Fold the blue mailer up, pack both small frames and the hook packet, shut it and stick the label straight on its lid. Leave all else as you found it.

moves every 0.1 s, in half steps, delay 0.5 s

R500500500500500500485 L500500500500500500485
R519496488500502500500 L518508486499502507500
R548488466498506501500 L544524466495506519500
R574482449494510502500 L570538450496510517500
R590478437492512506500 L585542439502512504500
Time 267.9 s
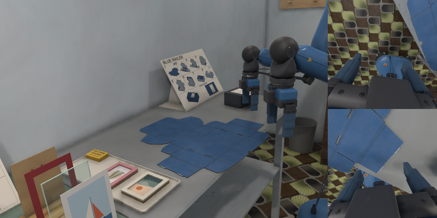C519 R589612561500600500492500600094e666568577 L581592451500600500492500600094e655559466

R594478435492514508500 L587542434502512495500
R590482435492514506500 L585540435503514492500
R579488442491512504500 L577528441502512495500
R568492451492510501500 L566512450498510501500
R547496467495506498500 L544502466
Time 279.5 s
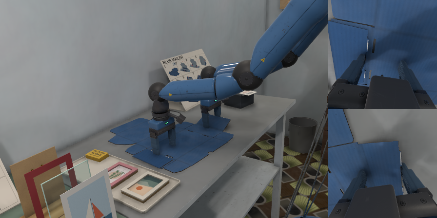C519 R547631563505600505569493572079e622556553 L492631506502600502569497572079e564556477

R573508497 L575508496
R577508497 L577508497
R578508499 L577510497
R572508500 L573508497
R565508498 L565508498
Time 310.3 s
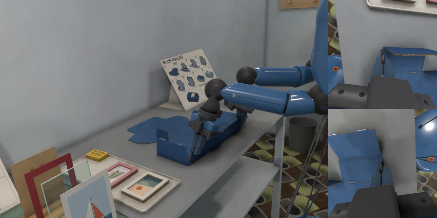C519 R574622542500594534583519448006e651570542 L519622479466594496438481577006e616573458

R460504487501412493500 L509504542493588499500
R465504480504414494500 L517504539494586502500
R469504474505414496500 L524504535497586503500
R474504470503414497500 L529504531497586503500
R479504466503414497500 L533506525496586502500
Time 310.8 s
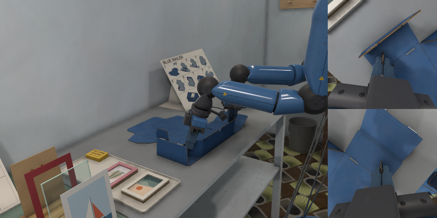C519 R563621544490595531598504518006e647569542 L514621489468594506506495600006e609573460

R483504461503414497500 L536506522496586502500
R491506460503414497500 L538506516496586502500
R496506460503416497500 L539506509497582503500
R502506464504424498500 L537506504497574503500
R506506469504434498500 L532506499496566502500
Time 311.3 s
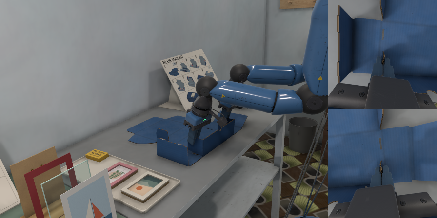C519 R554621539473595519554498584006e648569543 L519621498478595524577502563006e608573461

R507506475503446497500 L525506498496554502500
R507504480501458497500 L520506496498542501500
R504504485499474498500 L514506498499526498500
hold
R501504493
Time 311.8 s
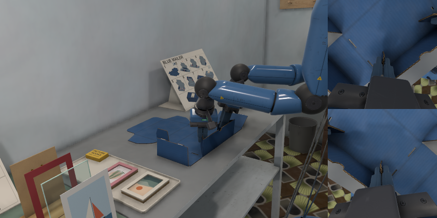C519 R552622529469595500480494598006e649569543 L529621501496595530599506492006e607573461

hold
R500504496498496501540 L504504500501504497540
R498504505496520502540 L494504502503480497540
R493502518495548504540 L483502505504452494540
R495498528496570506540 L470500502507430495540
R498492536496584506529 L462494497508416499539
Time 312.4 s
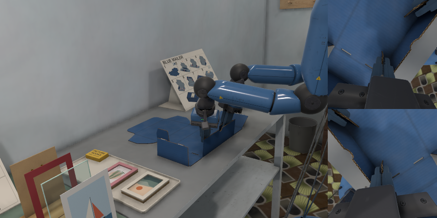C519 R553622526472596495458493591006e649569543 L531621501501596529595508470006e607573461

R507482536498590510500 L464482487511412500500
R514470533498588512500 L470470480511414500500
R518452523499568509500 L480456478509432501500
R513436510500542504500 L487446480506456499500
R496454495501498493500 L472450466497480497500
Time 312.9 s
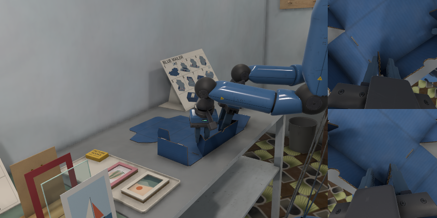C519 R552622531468595505499494600048e649569543 L527621501491595531599505512030e608573461

R475484482501456482500 L451462452486502493500
R466502478501438478500 L434480443480522489500
R464508476504436479500 L425494443477532488500
R466508478504436479500 L422502446479524487500
R471504478502436480500 L422504455486508488500
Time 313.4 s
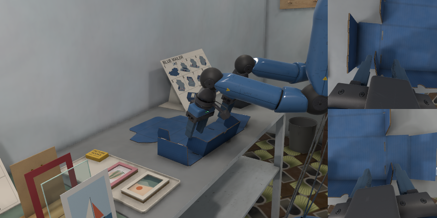C519 R556610537470593523555497583055e650569542 L520610495474593527574502567048e611573460

R473504479500436480500 L426510471496484491500
R473508479502436480500 L433518485502462495500
R472518481502436480500 L450542500506458498500
R475532482498436481500 L468564507506466498500
R484558487495442485500 L489572509504482500500
